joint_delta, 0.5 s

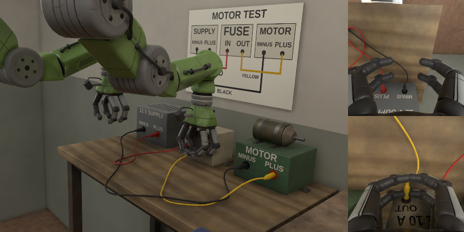R joints -19 12 29 54 140 121 66, 518 -37 29, -5 0 -100, -2 100 0, 0, tips 18 1 129, 18 11 130, -18 11 129, -18 -9 128. L joints 11 -23 52 81 54 -141 -46, 418 264 86, 0 0 -100, 0 100 0, 50, tips 18 33 132, 18 -33 132, -18 -33 132, -18 33 132. Torso joints 829. Base. Camera -143 -673 336, 65 73 -21, 75 -66 4

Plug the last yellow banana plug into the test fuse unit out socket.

R505525488482505488504500t500513487i500485492m500476482r500523483 L499503499497500500500500t501500500i500499499m500500501r500500500 B500500500
